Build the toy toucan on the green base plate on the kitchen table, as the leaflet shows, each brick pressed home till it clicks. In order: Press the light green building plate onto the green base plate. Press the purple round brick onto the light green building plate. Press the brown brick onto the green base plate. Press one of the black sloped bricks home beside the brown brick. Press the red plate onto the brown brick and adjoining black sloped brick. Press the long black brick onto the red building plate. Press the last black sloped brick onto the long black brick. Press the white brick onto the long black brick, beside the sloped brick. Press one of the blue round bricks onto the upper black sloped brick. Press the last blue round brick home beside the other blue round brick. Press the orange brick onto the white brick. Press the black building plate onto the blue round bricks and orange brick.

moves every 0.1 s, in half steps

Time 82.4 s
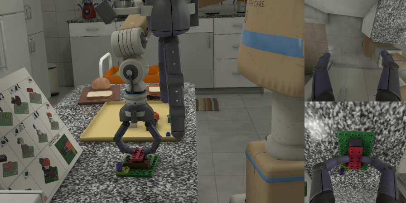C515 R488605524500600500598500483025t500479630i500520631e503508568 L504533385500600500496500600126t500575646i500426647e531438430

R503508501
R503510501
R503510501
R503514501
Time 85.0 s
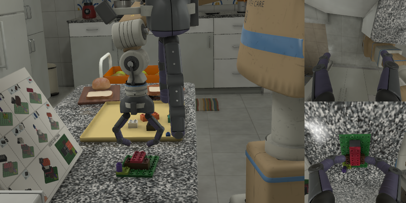C515 R488599526500600499597500475044t500470630i500530630e502506571 L504533385500600500496500600126t500575646i500426647e531438430

R507474540500536500500
R509486550502548499500e504486539
R511494556500560500500e507486545
R511498556500566500500
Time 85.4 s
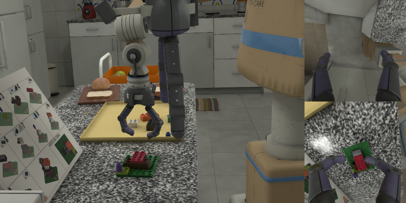C515 R490597537499600500581501442044t500470630i500530630e503503581 L504533385500600500496500600126t500575646i500426647e531438430

R509498557500568500500
R509498557499572498500
R508500555499572498500
R510500554500572500500
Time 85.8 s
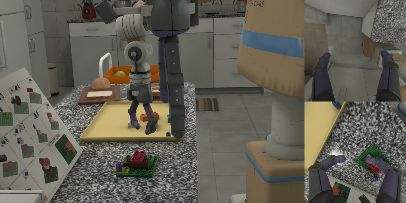C515 R491597548500600500543500410044t500470630i500530630e507504592 L504533385500600500496500600126t500575646i500426647e531438430

R510500554500572500500e519492544
R510500554500572500500e518486540
R508500555500572500500e519490538
R510500554500572500500e525500542
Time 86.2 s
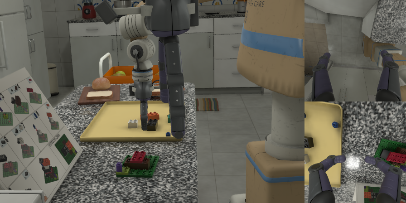C515 R493597559500600500492500400044t500470630i500530630e511503601 L504533385500600500496500600126t500575646i500426647e531438430

R508498555500570500500
R509498552500570500500
R509500552500570500500
R509500552500572500500
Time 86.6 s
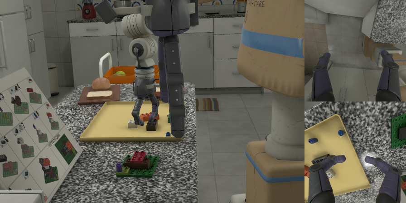C515 R494598571500600500444500417044t500470630i500530630e518504610 L504533385500600500496500600126t500575646i500426647e531438430

R509500552500570500500
R508498553500570500500
R510500554500570500500
R510498554500572500500
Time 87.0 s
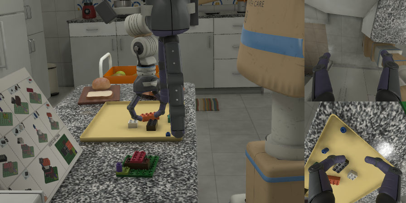C515 R495598582500600500411500454044t500470630i500530630e525504617 L504533385500600500496500600126t500575646i500426647e531438430

R511500556500570500500
R510500558500566500500
R509502557500558500500e531492524
R509504552501546502500
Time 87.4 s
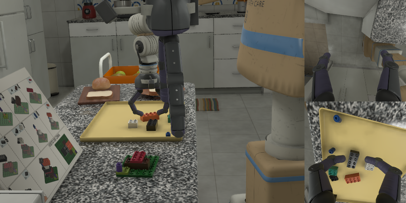C515 R497599594500600499400500498044t500470630i500530630e532504624 L504533385500600500496500600126t500575646i500426647e531438430

R508508548503536501500
R506516538500526500500
R506524528500516500500
R504522516
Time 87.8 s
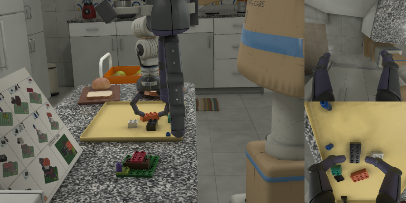C515 R498603601500600500401500514044t500470630i500530630e536504626 L504533385500600500496500600126t500575646i500426647e531438430

R503518507
hold
hold
hold
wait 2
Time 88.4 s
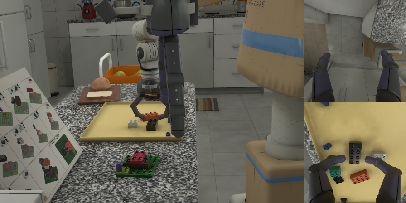C515 R498605602500600500401500515044t500470630i500530630e536506626 L504533385500600500496500600126t500575646i500426647e531438430

R502496495
hold
hold
hold
R502504499
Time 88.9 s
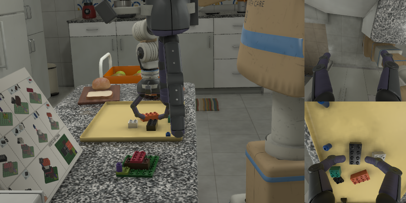C515 R498605602500600500401500515044t500470630i500530630e536506626 L504533385500600500496500600126t500575646i500426647e531438430

R502512499
R502518499
R501518497
R503514497
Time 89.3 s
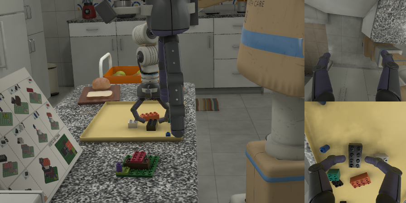C515 R498609602500600500401500515044t500470630i500530630e535507625 L504533385500600500496500600126t500575646i500426647e531438430

R503506497
R502500499
R502498499
hold
hold
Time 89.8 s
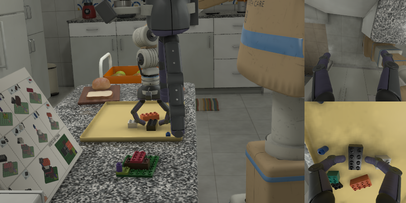C515 R498610601500600500401500515044t500470630i500530630e535508625 L504533385500600500496500600126t500575646i500426647e531438430

Rt500506500i500495500
hold
Rt500505500i500495500
Rt500503500i500495500
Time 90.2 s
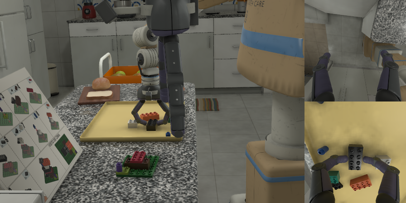C515 R498610601500600500401500515033t500476630i500525630e535508625 L504533385500600500496500600126t500575646i500426647e531438430

Ri500495500
Rt500497500i500495500
Rt500500499i500496499
Rt500509495i500487493
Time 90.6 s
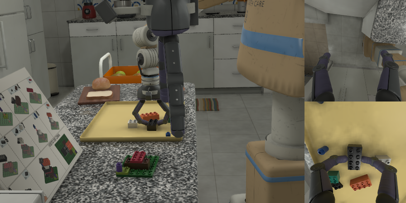C515 R498610601500600500401500515029t500475630i500520630e535508625 L504533385500600500496500600126t500575646i500426647e531438430

Rt500516492i500479487
Rt500517492i500477486
Rt500518492i500475486
hold
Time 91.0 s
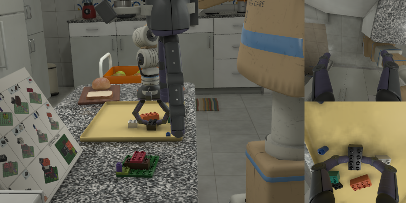C515 R498610601500600500401500515026t500478629i500520630e535508625 L504533385500600500496500600126t500575646i500426647e531438430

Rt500517491i500474485
Ri500474484
hold
R502492499
R502486499
R501472497500498500500
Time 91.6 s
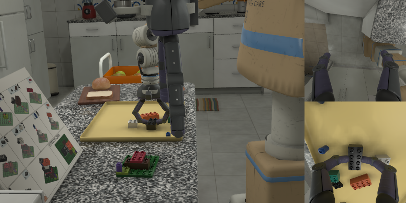C515 R498609602500600500401500515026t500478630i500520630e536508625 L504533385500600500496500600126t500575646i500426647e531438430

R502456493500494500500
R501448485500488500500
R500448477500478500500
R498456467500464500500
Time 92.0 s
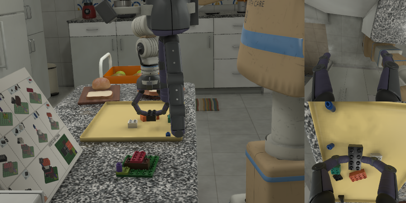C515 R498601600499600500400499508026t500478630i500520630e536504626 L504533385500600500496500600126t500575646i500426647e531438430

R495470459502454499500
R493480449502444499500
R494486445499436498500
R495490442499432498500
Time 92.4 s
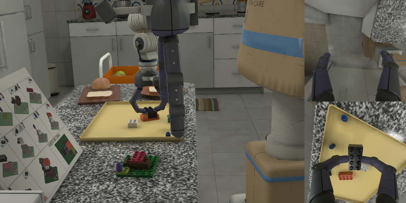C515 R496596589500600500406500467026t500478630i500520630e531503623 L504533385500600500496500600126t500575646i500426647e531438430

R495492442500432500500
R494494440500430500500
R493494443500430500500e460496464
R493494443500428500500e459492460
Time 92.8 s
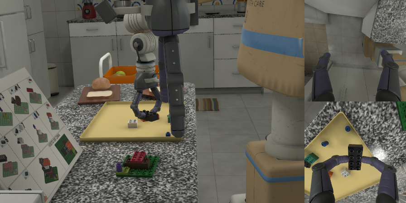C515 R495595579500600500428500430026t500478630i500520630e523503616 L504533385500600500496500600126t500575646i500426647e531438430

R493494443500428500500e458484458
R495494442500430500500e459484456
R495494442500430500500e460486451
R495494444500432500500e468496457
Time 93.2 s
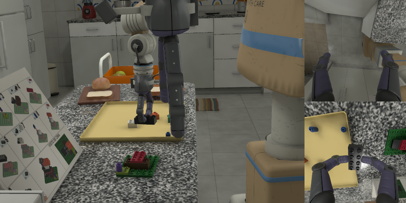C515 R493594565500600500479500402026t500478630i500520630e515500607 L504533385500600500496500600126t500575646i500426647e531438430

R495494444500432500500e469498454
R495494442500430500500
R493494443500430500500
R493494443500428500500
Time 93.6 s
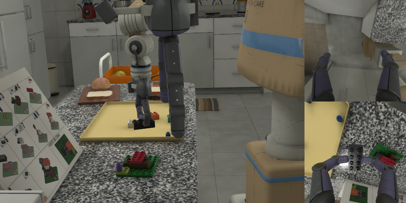C515 R491594553500600500529500404026t500478630i500520630e509500597 L504533385500600500496500600126t500575646i500426647e531438430

R494494445498430501500
R495494442498428501500
R495494442501428502500
R495494442501432502500
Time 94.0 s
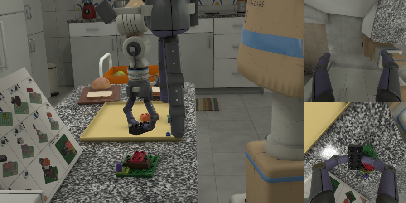C515 R490593543500600500567500426026t500478630i500520630e504499586 L504533385500600500496500600126t500575646i500426647e531438430

R492494441500434500500e482484436
R493496443500442500500e486486437
R494498446500448500500
R496504452498460501500
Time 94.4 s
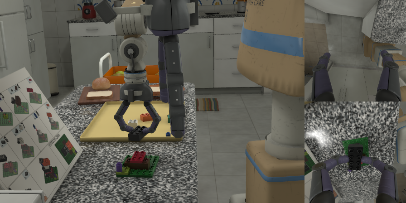C515 R488593529500600500595500468026t500478630i500520630e502496574 L504533385500600500496500600126t500575646i500426647e531438430

R498514462499472503500
R497522471499482503500e498524468
R500530483500490500500e501530476
R501528491
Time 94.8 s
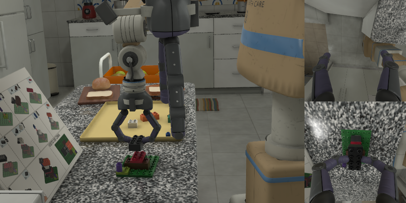C515 R487598523500600500598500482026t500478630i500520630e501500567 L504533385500600500496500600126t500575646i500426647e531438430

R501518497
R503510501
hold
hold
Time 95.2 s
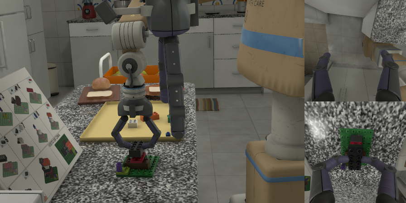C515 R487601522500600500598500483026t500478630i500520630e502502566 L504533385500600500496500600126t500575646i500426647e531438430

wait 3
R501498504
R502500506
hold
hold
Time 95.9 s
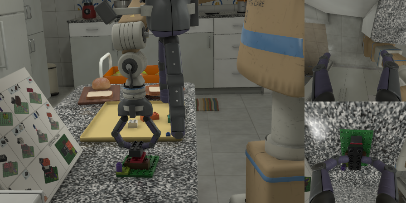C515 R487601523500600500598500483026t500478630i500520630e502503566 L504533385500600500496500600126t500575646i500426647e531438430

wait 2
R504500500500498500500
R504502500
R504504500
R503504501
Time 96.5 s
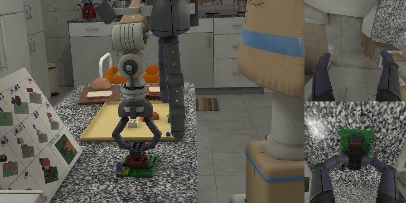C515 R487602523500600500599500483026t500478630i500520630e502503566 L504533385500600500496500600126t500575646i500426647e531438430

R503506501
R503508501
R503508501
R503512501
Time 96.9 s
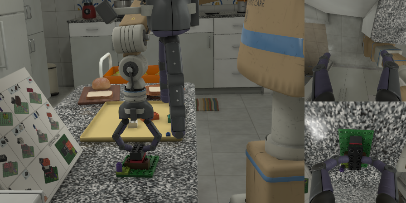C515 R488603523500600500599500483026t500478629i500521630e502504566 L504533385500600500496500600126t500575646i500426647e531438430

R503516501
R503520501
R503522503
R503522503
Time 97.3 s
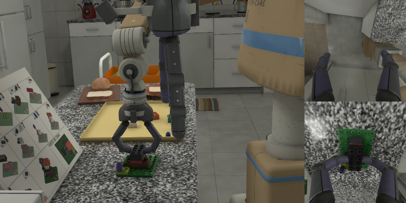C515 R487604523500600500599500483026t500478628i500521629e502505565 L504533385500600500496500600126t500575646i500426647e531438430

R503520503
R503520503
R503520503
R503522503
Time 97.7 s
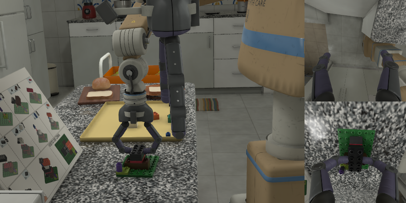C515 R487605523500600500599500483027t500478627i500522628e502505565 L504533385500600500496500600126t500575646i500426647e531438430

hold
R503520503
R503520503
R503522503
hold
R503522503
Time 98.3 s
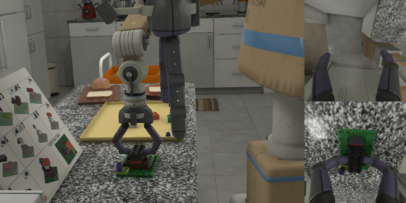C515 R487606523500600500599500483027t500479626i500522627e502506565 L504533385500600500496500600126t500575646i500426647e531438430

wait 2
R505512502t500508498i500485496
R505502502t500500501i500498501
R503498503t500498500i500501501
R503494503t500496500i500504501
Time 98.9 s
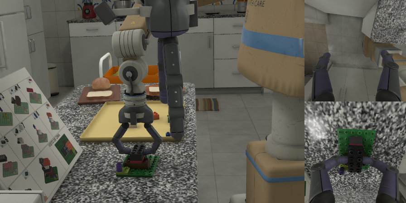C515 R487606523500600500599500483028t500477627i500522627e502506565 L504533385500600500496500600126t500575646i500426647e531438430

Ri500503500
R503494503
R503486501t500498501i500502501
R501474504t500498502i500503502
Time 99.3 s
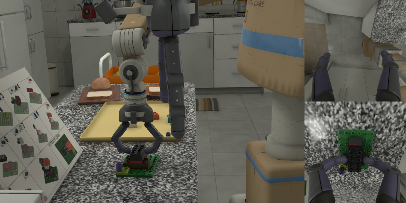C515 R488605523500600500599500483034t500474627i500525628e502505565 L504533385500600500496500600126t500575646i500426647e531438430

R504456509500502500500t500498502i500503502
R507440519500504500500t500498502
R510442537500506500500
R513458557500512500500i500501501
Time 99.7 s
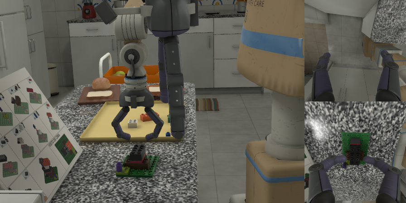C515 R488595525499600500598501482040t500471630i500528630e501499572 L504533385500600500496500600126t500575646i500426647e531438430

R518480574500518500500
R523496594499524498500
R526504606499528498500e527496592
R527506614500532500500
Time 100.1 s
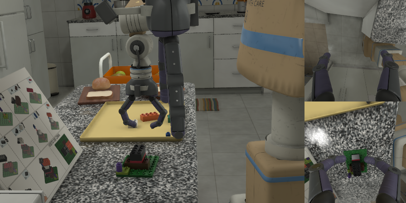C515 R492592545500600500594500465041t500471630i500529631e505497590 L504533385500600500496500600126t500575646i500426647e531438430

R527504614500536500500
R528504616502538499500
R527504614501536497500
R526502617500538500500
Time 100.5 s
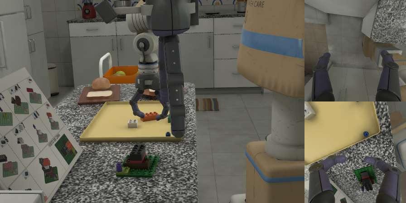C515 R497594569500600500582500442041t500471630i500529631e517497611 L504533385500600500496500600126t500575646i500426647e531438430

R527502614500538500500
R528504616500538500500
R527504614502536499500
R525502615502536499500e571492545
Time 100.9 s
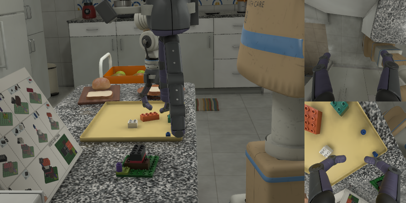C515 R502595590500600499566500425041t500471630i500529631e534497626 L504533385500600500496500600126t500575646i500426647e531438430

R527502614502538499500
R526502612500538500500
R526504612500536500500
R526502612501536502500
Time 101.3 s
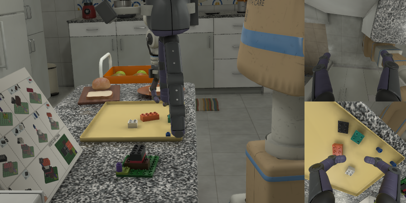C515 R507596617500600499540499408041t500471630i500529631e549496633 L504533385500600500496500600126t500575646i500426647e531438430

R526502612503538501500
R526502610502536499500
R526502612502536499500
R526504610503532501500
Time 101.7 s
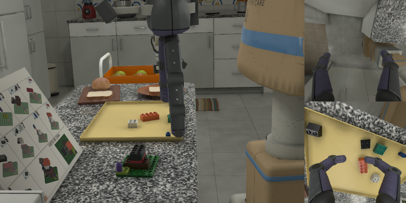C515 R512597638500600499518499402041t500471630i500529631e557496636 L504533385500600500496500600126t500575646i500426647e531438430

R525504608503528501500
R524504600502522499500
R521506586502518499500
R517510571503512501500
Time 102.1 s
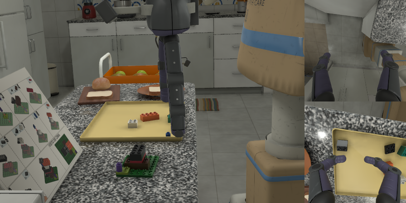C515 R517599662500600499498499400041t500471630i500529631e554498635 L504533385500600500496500600126t500575646i500426647e531438430

R513516551503506501500
R509522533
R505524518
R505520507
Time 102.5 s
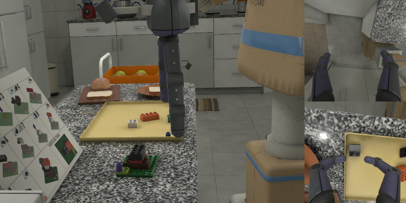C515 R518604670500600500495500400041t500471630i500529631e548504632 L504533385500600500496500600126t500575646i500426647e531438430

R503508501
R502500499
hold
hold
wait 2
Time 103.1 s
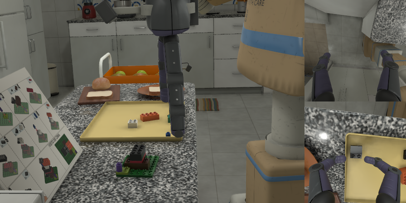C515 R519606671500600500495500400041t500471630i500529631e547505631 L504533385500600500496500600126t500575646i500426647e531438430

R502494495
hold
hold
hold
R500500496500502500500t500503499i500497499
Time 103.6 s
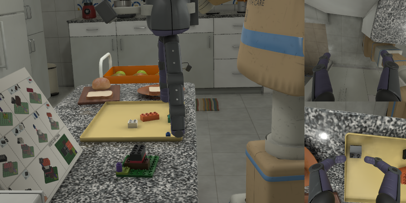C515 R519605670500600500495500400041t500471630i500529631e548504632 L504533385500600500496500600126t500575646i500426647e531438430

R502504495t500508497i500489496
R503506497t500504499i500495498e493502498
R503506497t500508498i500489496
R501504497t500498502i500503503
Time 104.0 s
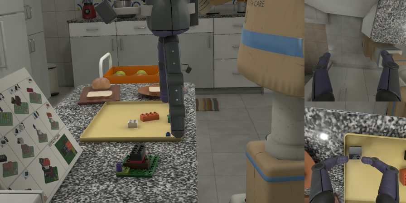C515 R518607670500600500494500400026t500477628i500521628e547505631 L504533385500600500496500600126t500575646i500426647e531438430

R503502497
Ri500506503
hold
hold
Rt500507500i500495500
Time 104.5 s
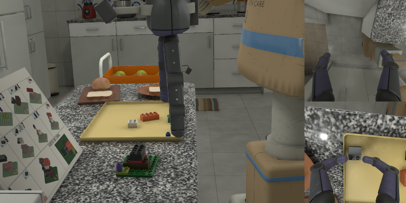C515 R518608670500600500494500400033t500474630i500525631e547505631 L504533385500600500496500600126t500575646i500426647e531438430

Rt500507500
Ri500495500
Rt500502500i500495500
Rt500501500i500495500
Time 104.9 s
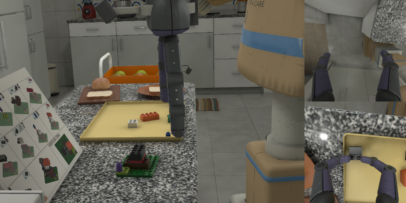C515 R518608670500600500494500400021t500481630i500519631e547505631 L504533385500600500496500600126t500575646i500426647e531438430

Rt500499500i500499500
Rt500500499i500497498
Rt500501498i500495497
Rt500503499i500494498
Rt500503499
Rt500504498
Rt500505498i500493498
Rt500506498i500492497
Rt500506497
Rt500507497i500491496
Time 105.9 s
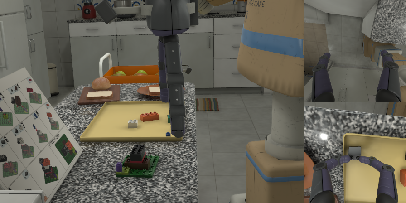C515 R518608670500600500494500400019t500481630i500517630e547505631 L504533385500600500496500600126t500575646i500426647e531438430

R502494499
R503486497
R502470495
R501452491
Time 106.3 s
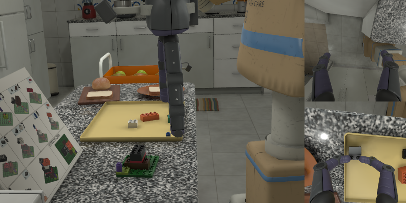C515 R518604670500600500494500400019t500481630i500517631e548503632 L504533385500600500496500600126t500575646i500426647e531438430

R498442479500496500500
R494442464500492500500
R491452443500488500500
R489466427500484500500
